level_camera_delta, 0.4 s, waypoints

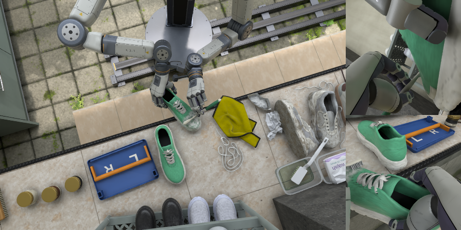R -9 1026 207, 40 87 -30, -59 0 -80, 58, tips 15 12 124, 20 85 126, 4 84 125, -12 83 121, -27 83 109. L 120 989 143, 40 26 -88, 40 81 43, 6, tips 17 -35 124, 23 -58 126, 6 -54 124, -10 -43 55, -22 -42 50. Base. Camera 1066, 0 99 13, 100 0 0

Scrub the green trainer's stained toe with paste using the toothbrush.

R501500500500499500485t500528495i500486499m500491499r500496500 L539522533475500525494t496488496i498512495m500503498r500500500l500500500 B500500500
